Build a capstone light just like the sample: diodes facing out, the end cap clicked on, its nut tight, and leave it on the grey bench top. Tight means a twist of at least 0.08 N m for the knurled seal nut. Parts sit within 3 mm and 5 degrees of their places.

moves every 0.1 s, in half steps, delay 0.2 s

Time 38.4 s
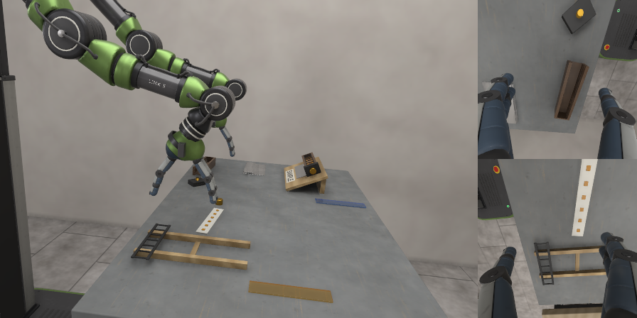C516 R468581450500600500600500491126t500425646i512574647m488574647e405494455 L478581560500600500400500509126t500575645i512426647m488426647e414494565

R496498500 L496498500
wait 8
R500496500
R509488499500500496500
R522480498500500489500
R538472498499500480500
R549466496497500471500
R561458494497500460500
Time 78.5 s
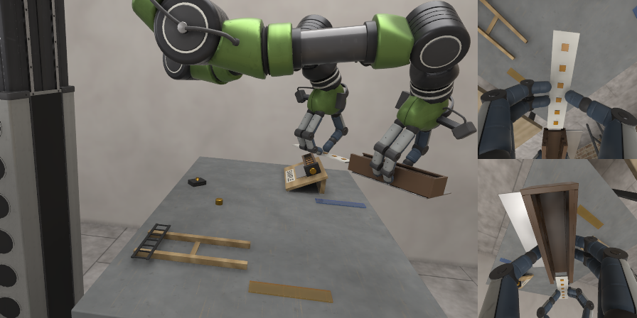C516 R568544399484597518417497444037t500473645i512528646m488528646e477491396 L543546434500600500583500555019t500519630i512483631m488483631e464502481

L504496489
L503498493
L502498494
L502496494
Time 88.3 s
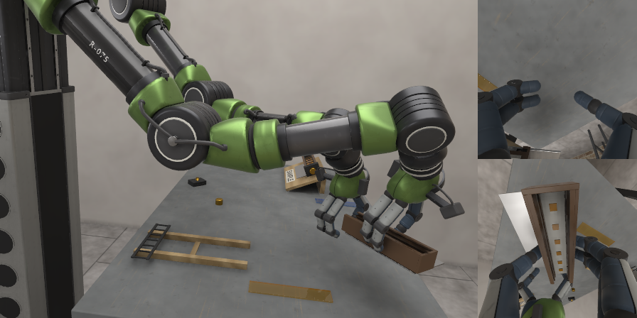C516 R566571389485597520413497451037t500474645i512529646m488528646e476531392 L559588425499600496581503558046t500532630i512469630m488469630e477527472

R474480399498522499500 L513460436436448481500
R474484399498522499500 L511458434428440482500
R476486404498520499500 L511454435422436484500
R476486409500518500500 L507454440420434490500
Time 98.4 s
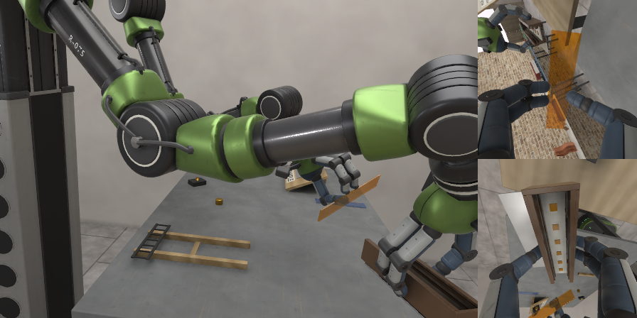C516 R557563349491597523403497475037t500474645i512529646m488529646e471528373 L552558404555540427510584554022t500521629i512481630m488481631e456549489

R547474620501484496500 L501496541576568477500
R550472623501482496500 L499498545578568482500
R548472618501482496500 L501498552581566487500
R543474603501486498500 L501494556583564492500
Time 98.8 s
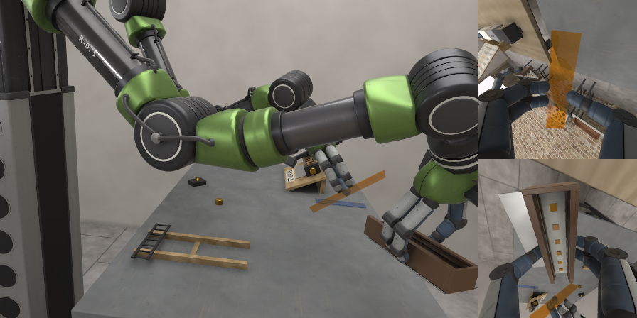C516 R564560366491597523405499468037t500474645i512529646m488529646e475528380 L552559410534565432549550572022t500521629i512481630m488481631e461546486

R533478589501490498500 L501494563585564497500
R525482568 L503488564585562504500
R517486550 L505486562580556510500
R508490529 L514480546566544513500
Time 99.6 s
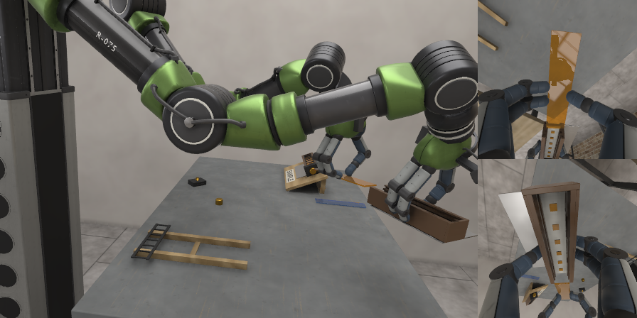C516 R574556388490597522408500460037t500474645i512529646m488529646e482524390 L555557428503600496590499543022t500521629i512481630m488481631e474532475

hold
hold
hold
L500496496
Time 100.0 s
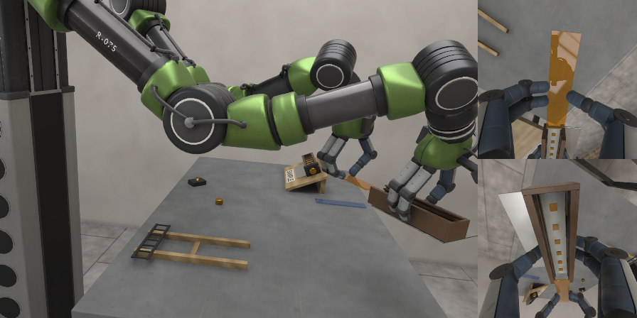C516 R574556388490597523408500460037t500474645i512529646m488529646e482524390 L556556427500600501592500540022t500521629i512481630m488481631e477528472

L501496487499498497500
L501496486
L503496488
L503498493501500498500
L502496494
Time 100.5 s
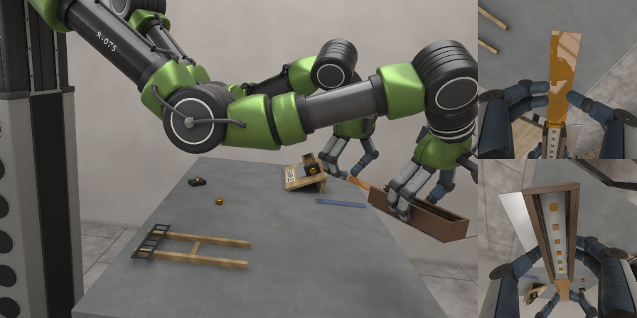C516 R574556388490597523408500460037t500474645i512529646m488529646e482524390 L557556425500600500591499541022t500521629i512481630m488481631e477526471

L500498494
L500498494
L501498492
L503496493
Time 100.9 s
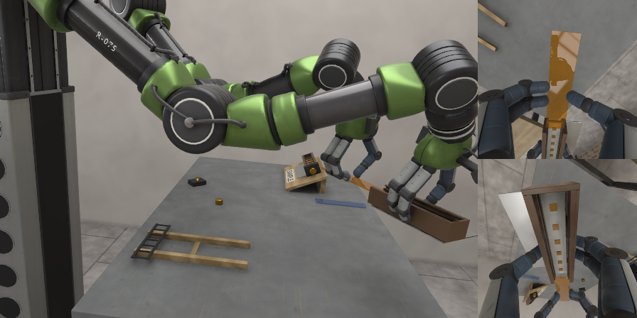C516 R574556388490597523408500460037t500474645i512529646m488529646e482524390 L557556423501600501591499541022t500521629i512481630m488481631e477525470

hold
hold
L497498501
hold
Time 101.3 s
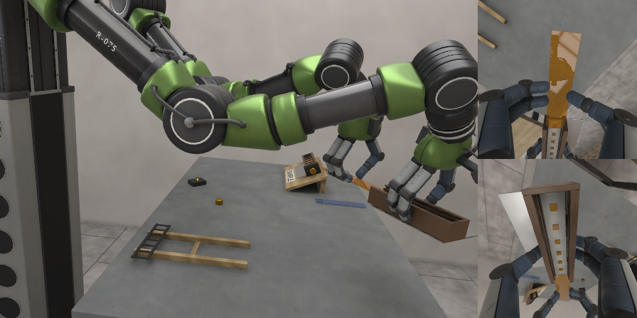C516 R574556388490597523408500460037t500474645i512529646m488529646e482524390 L558556422501600501591499541022t500521629i512481630m488481631e478523469

hold
L500498496
L505498487t500491495m500506498
L510496476
L512496470
L512498466
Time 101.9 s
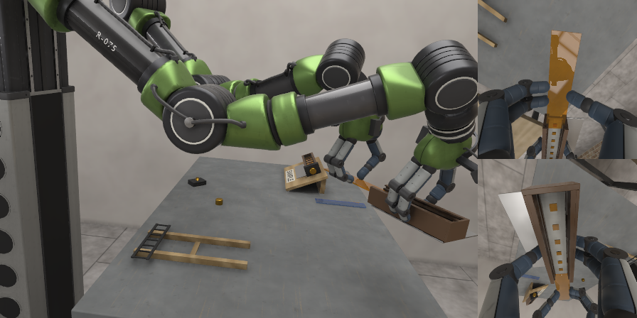C516 R574556388490597523408500460037t500474645i512529646m488529646e482524390 L559556420501600501591499541022t500521629i512481630m488481631e478522468

L513496468
L510496476
L507496483t500493497i500505498m500505499
L500498494t500498499i500502499m500502499
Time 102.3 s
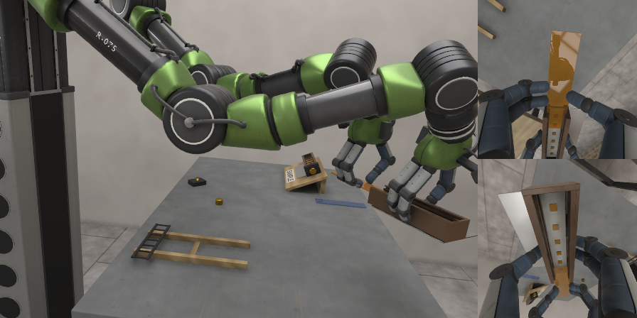C516 R574556388490597523408500460037t500474645i512529646m488529646e482524390 L561556415501600501591499541022t500521629i512481631m488481631e481516464

Lt500501500i500499500m500499500
L496498505t500502500i500498500m500498500
L495498507t500504500i500496500m500496500
Lt500510500i500490500m500490500
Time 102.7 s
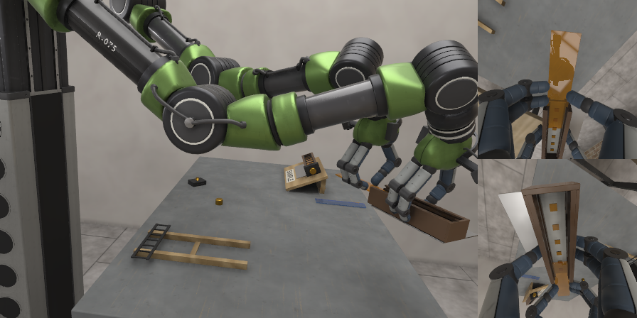C516 R574556388490597523408500460037t500474645i512529646m488529646e482524390 L562556412501600501591499541023t500521629i512481631m488481631e482512463

L495498507i500489500m500489500
L495496507i500492500
L494496510t500503501
L488496525
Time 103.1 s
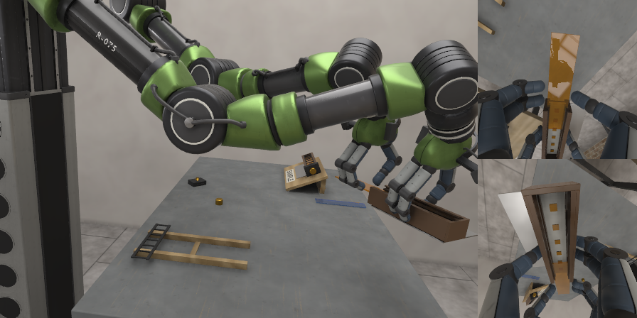C516 R574556388490597523408500460037t500474645i512529646m488529646e482524390 L562556412501600501591499541039t500529629i512473631m488473631e482513463

L480498546
L467500573
L457498592
L454498600
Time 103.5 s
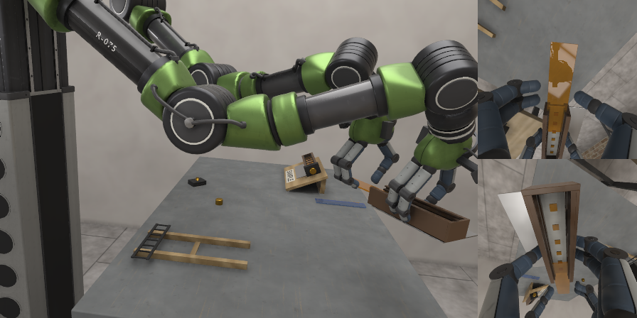C516 R574556388490597523408500460037t500474645i512529646m488529646e482524390 L561556416501600501591499541046t500532630i512469631m488469631e480517465

L458498595
L481504579
L506510561
L529514540
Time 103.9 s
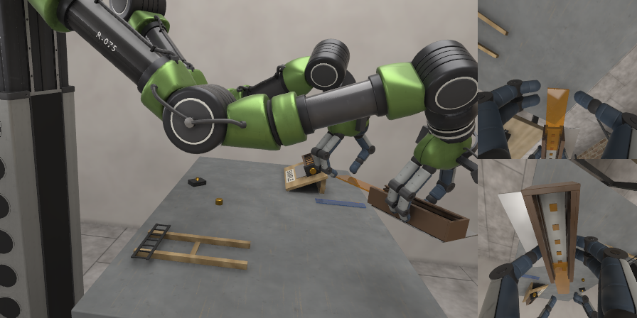C516 R574556388490597523408500460037t500474645i512529646m488529646e482524390 L554556431502600500591498541046t500532630i512469631m488469631e474532475

L539514522
L535508499
L527502476
L524498449
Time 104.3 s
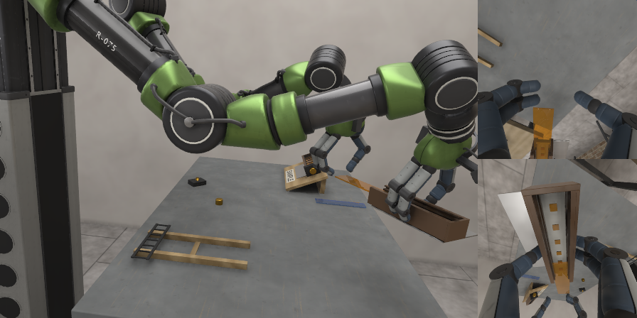C516 R574556388490597523408500460037t500474645i512529646m488529646e482524390 L557558439501600501591499541046t500532630i512469631m488469631e475534479

L530496430
L535496419
L535498417
L532498426
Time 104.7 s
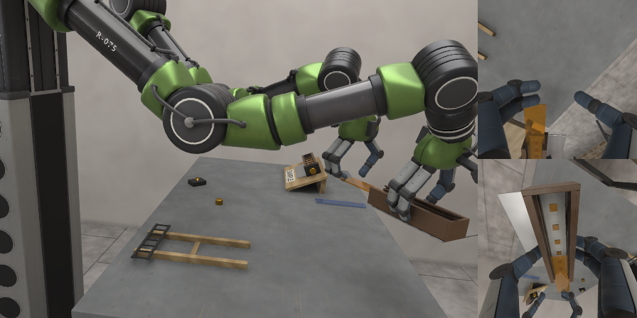C516 R574556388490597522408500460037t500474645i512529646m488529646e482524390 L563559432501600501591499541046t500532630i512469631m488469631e479527475

L525498437
L518496455
L510496470
L505496483
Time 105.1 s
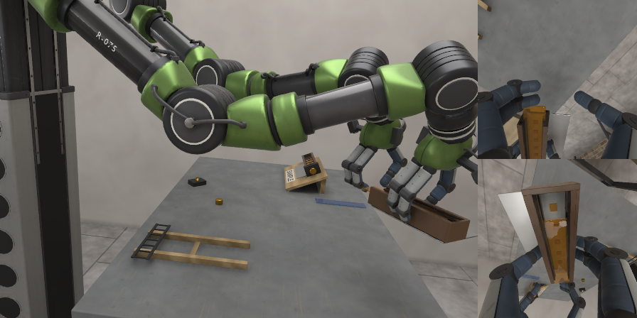C516 R574556388490597523408500460037t500474645i512529646m488529646e482524390 L569559418501600501591499541046t500532630i512469631m488469631e485511466

L502496490
L500496496
L496496500
L490496513m500501499
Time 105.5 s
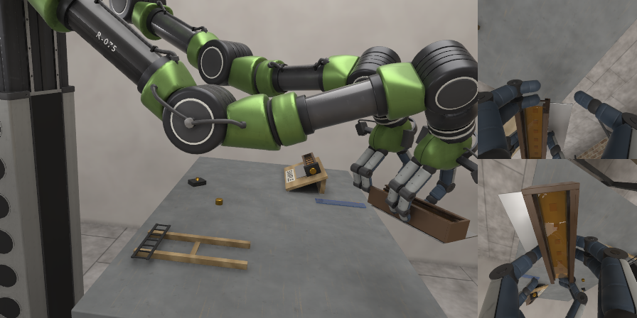C516 R574556388490597522408500460037t500474645i512529646m488529646e482524390 L571559414501600501591499541046t500532630i512469631m488468631e488503462

L485496526
L485498526m500501499
hold
hold
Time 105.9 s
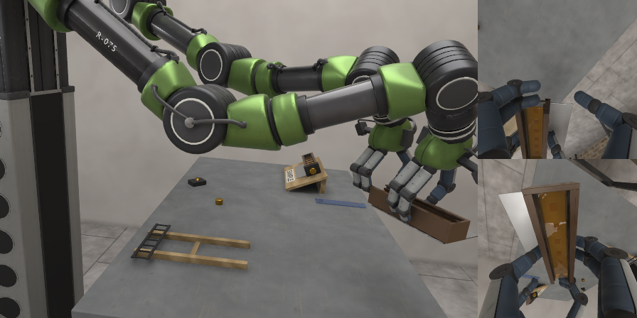C516 R574556388490597523409500460037t500474645i512529646m488529646e482524390 L571559414501600501592499540046t500532630i512469631m488469631e487506463

L496498505
hold
Lm500500501
B494499500
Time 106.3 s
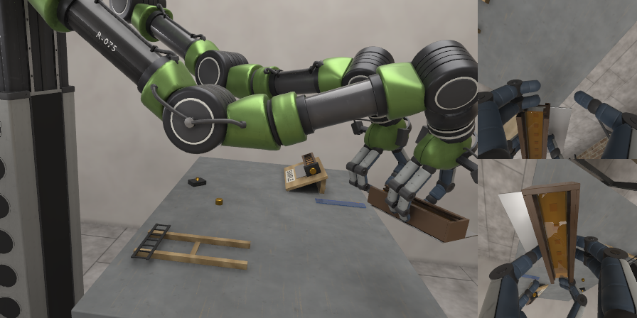C516 R574556388490597523408500460037t500474645i512529646m488529646e482524390 L570559416501600501591499541046t500532630i512469631m488469630e486509464

B484496500
B471493500
B460491500
B449489500
